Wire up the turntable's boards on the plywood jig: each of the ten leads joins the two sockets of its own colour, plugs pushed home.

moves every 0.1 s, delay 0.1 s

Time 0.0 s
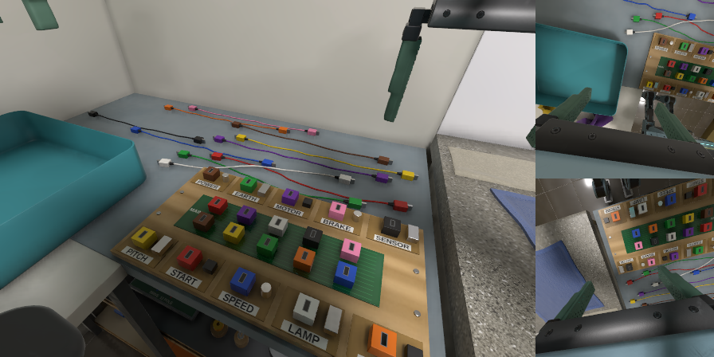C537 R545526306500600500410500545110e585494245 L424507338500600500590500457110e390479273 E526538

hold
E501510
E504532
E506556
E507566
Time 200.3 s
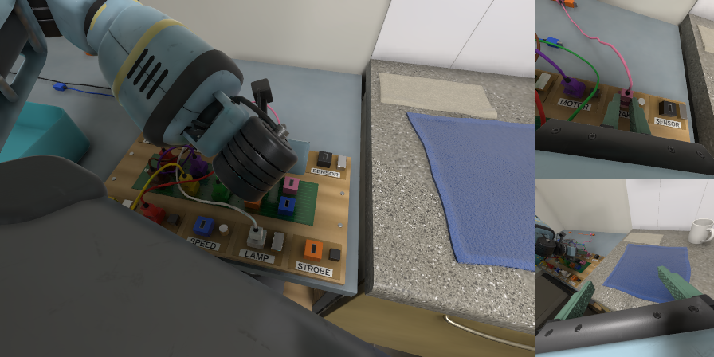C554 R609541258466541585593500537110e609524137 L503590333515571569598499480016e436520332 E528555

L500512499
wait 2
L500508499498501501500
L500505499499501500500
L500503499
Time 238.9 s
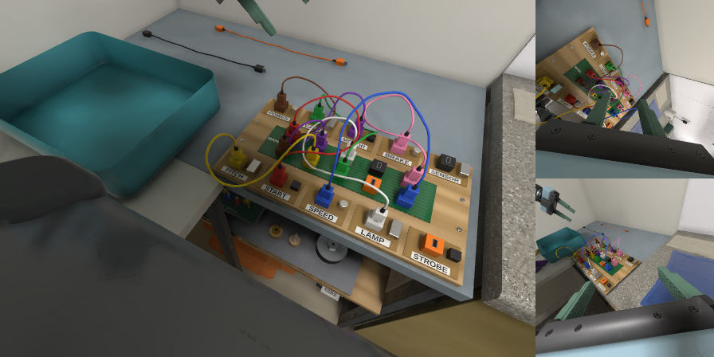C554 R609541258466541585593500537110e609524137 L505536347558579522575438523047e401515323 E528555

B540502498
B548502497
B548502497
B539502498
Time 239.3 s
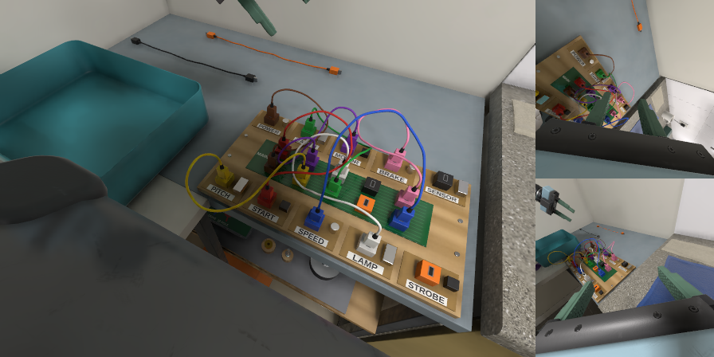C554 R609541258466541585593500537110e609524136 L505536347558579522575438523047e401515322 E528555

B523501499
hold
hold
hold
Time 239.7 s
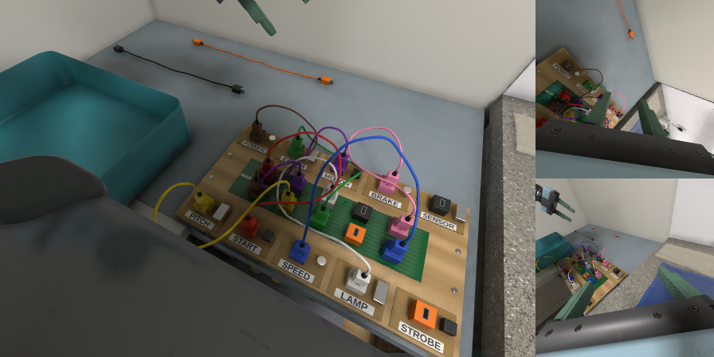C555 R609541258466541584593500538110e609524136 L505536347557579522575439523047e401515322 E528555

hold
hold
hold
hold
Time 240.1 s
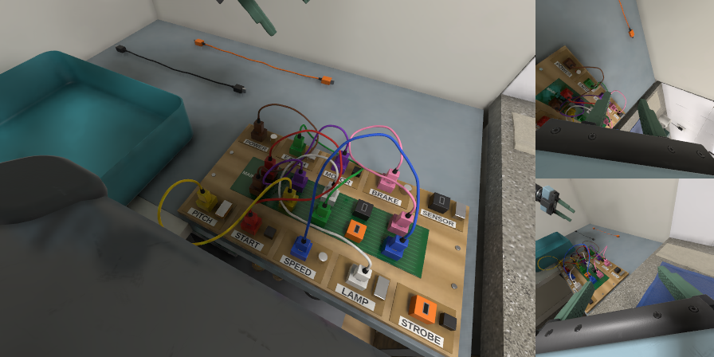C554 R609541258466541585593500537110e609524136 L505536347558579522575438523047e401515322 E528555

L496502505499499500500
L492507512497498499500
L485517523490495495500
L479526533482490491500
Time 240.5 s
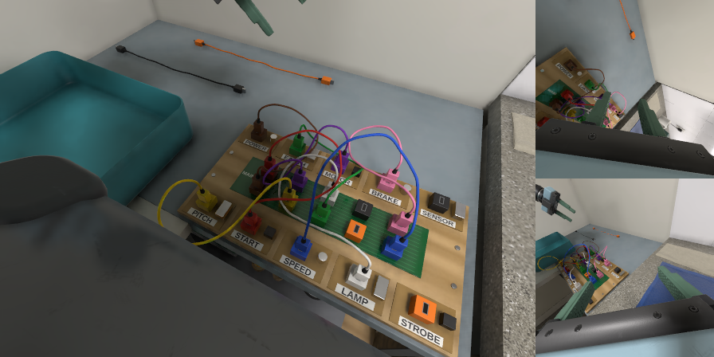C554 R609541258466541585593500537110e609524137 L503537350558579521575439525047e400516323 E528555

L475532539476487490500
L474534540473486490500
L475536539471486491500
L475539538470486492500e502517504
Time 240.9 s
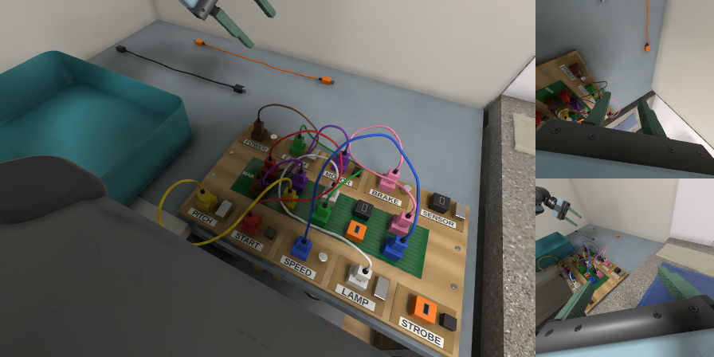C554 R609541258466541585593500537110e609524137 L492552367567574505556445562047e394529322 E528555

L476540537470486494500
L477539536470487495500
L480538531473489496500
L483536527476491498500
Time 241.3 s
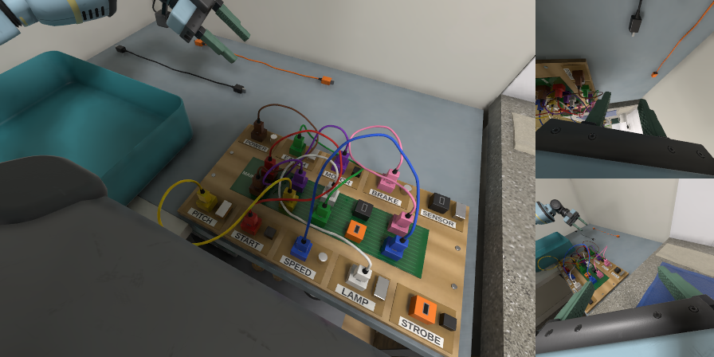C554 R609541258466541585593500537110e609524137 L481569383575565487537475589047e400537326 E528555

L486533522480493499500
L490530517486495499500
L493525512492497500500
L496518506
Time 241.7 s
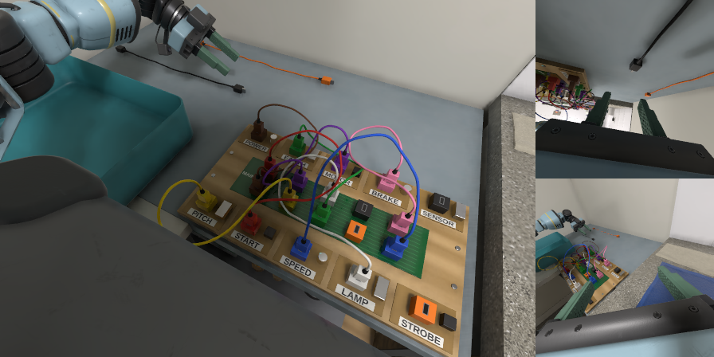C554 R609541258466541585593500537110e609524137 L476581391578559478529497596047e410543330 E528555

L498510502
hold
L500501501
hold
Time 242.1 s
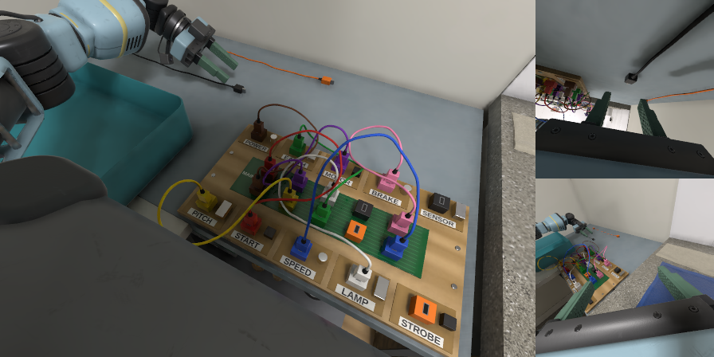C554 R609541258466541585593500537110e609524137 L475586392578559477528500596047e414545331 E528555

hold
L502504500500499500485
L505508500
L508513500500499500500
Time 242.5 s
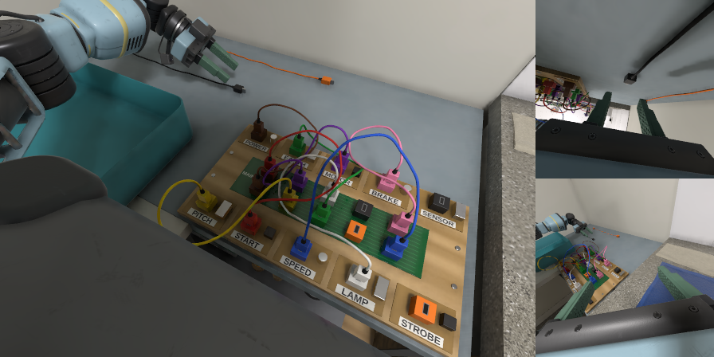C554 R609541258466541585593500537110e609524137 L475587392578559478527500596032e414546331 E528555

L509516500500498500500
L507517500
L505516500
L503512500e505510500
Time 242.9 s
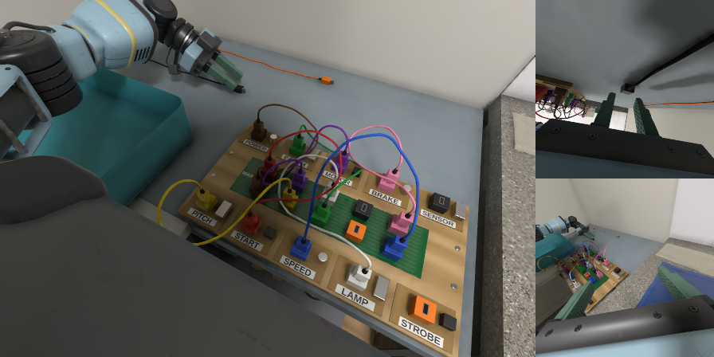C554 R609541258466541585593500537110e609524137 L479594393578559479526500597032e416550331 E528555

L501508500e502509499
L500503500
hold
hold
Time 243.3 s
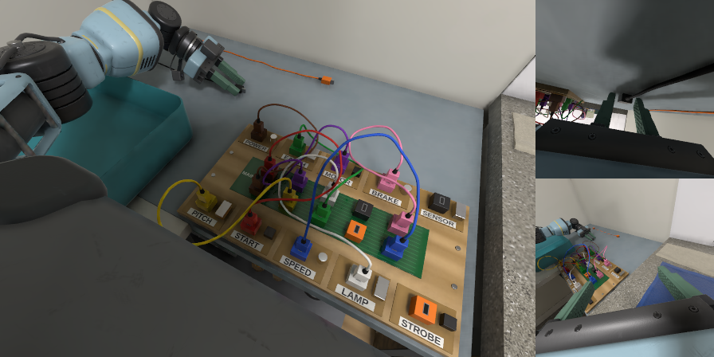C554 R609541258466541585593500537110e609524137 L479597392578559479526500597032e417552331 E528555

L500500500500500500467
hold
hold
hold
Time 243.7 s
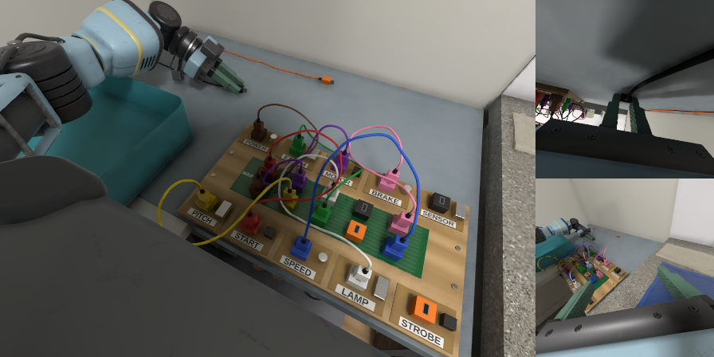C554 R609541258466541585593500537110e609524137 L479597392578559479526500597017e417552331 E528555

hold
hold
L501486499501500500500
L503469498503501500500
L507452495511504501500
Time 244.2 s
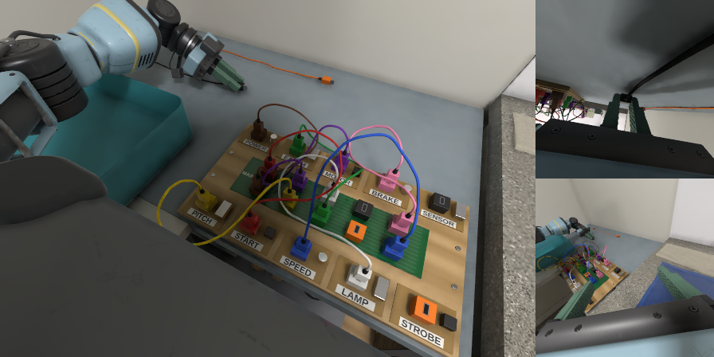C554 R609541258466541585593500537110e609524137 L480590392578559480526498597017e414549330 E528555

L513443491519506502500
L520441485524508502500e476470494
L526445480525510503500
L532451476525511504500
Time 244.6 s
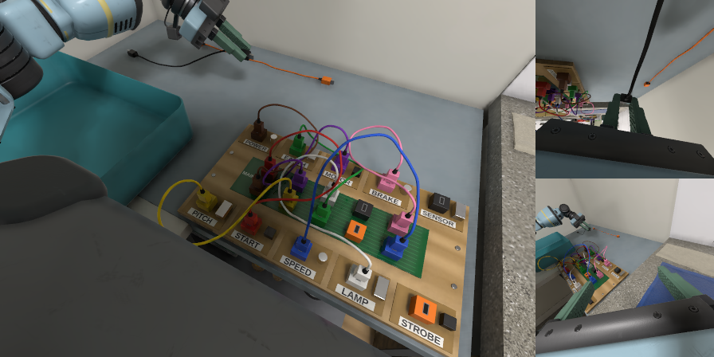C554 R609541258466541585593500537110e609525137 L488567386574567492538469587017e405538328 E528555

L538456473525511505500
L542462469525512506500
Re500501500 L544468466524512507500e515475503
L547475464524512508500e521474504
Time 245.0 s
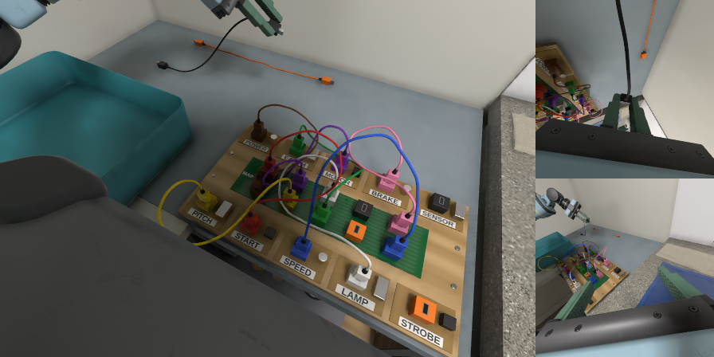C554 R609541258466541585593500537110e609524137 L503552375568573504553447567017e406531328 E528555

L548481463523513509500e529475505
L550486461523513510500
L549490460522513511500
L549495459522514511500
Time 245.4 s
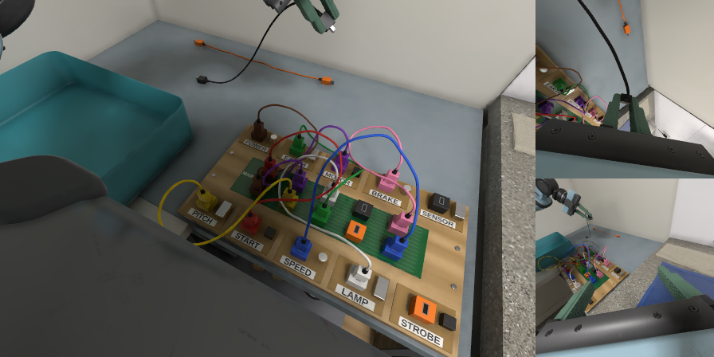C554 R609541258466541585593500537110e609525137 L527544357558579520573439530017e423517330 E528555

L549500459521514512500e551475497
L548506458520513513500e556473492
L547510457519513514500
L545516457519514515500
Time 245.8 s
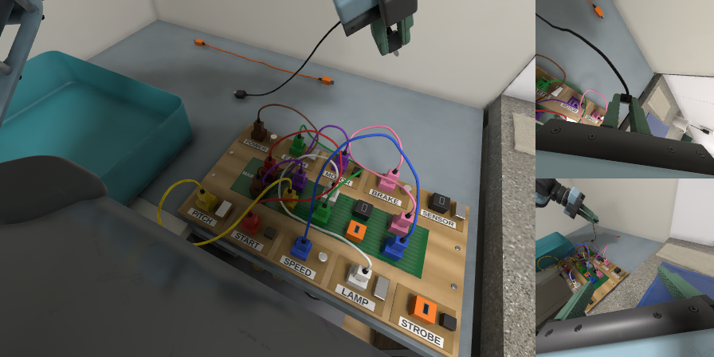C554 R609541258466541585593500537110e609525137 L548546339547582534587451497017e446507328 E528555

L543521457518515516500
L539528458517514517500e562492475
L535534459516514518500e561496470
L528540460515514517500
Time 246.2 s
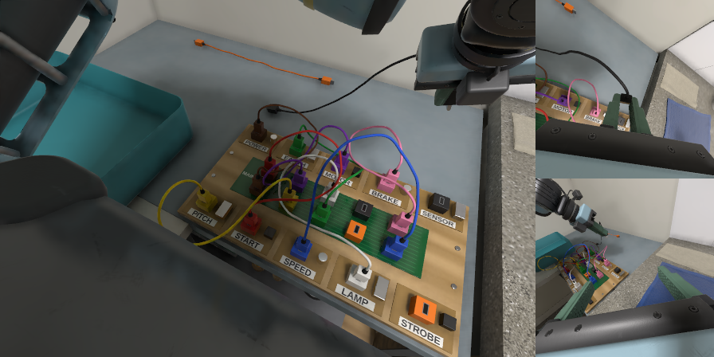C554 R609541258466541585593500537110e609525137 L565557321535582546592479467017e474504317 E528555

L521544464513512516500
L513543471509508511500
L507539478505505506500
L502529485e513521498
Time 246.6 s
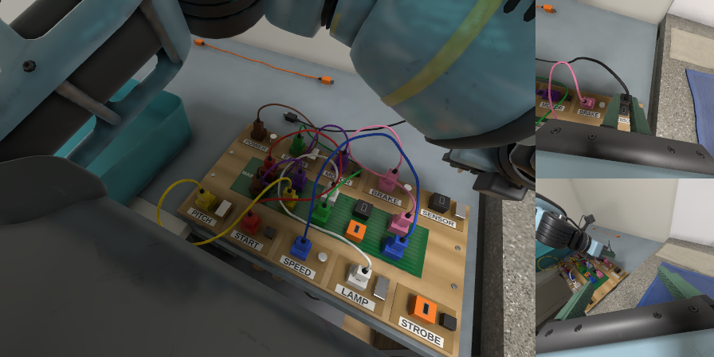C554 R609541258466541585593500537110e609524137 L572573309527580553589500454017e488509309 E528555

L499520491e507519502
L499514495
L499511496
hold
